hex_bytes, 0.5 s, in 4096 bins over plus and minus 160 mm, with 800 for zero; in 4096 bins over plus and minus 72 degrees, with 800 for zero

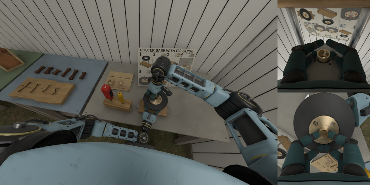R 91 483 290, 0 100 0, -73 0 -68, 16, tips 18 -16 131, 19 16 131, -19 6 128, -19 -6 128. L 102 542 272, 38 -11 92, -93 0 38, 3, tips 18 12 127, 19 -7 126, -19 -24 131, -19 23 131. Base. Head 10 57. Camera 651, 0 84 54, 100 0 0

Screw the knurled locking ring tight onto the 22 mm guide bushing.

83176A8047FC802C5CFE3800800800800800800800800800800800800800800800800800800F86800800800800800800800800800800800800800800800800800
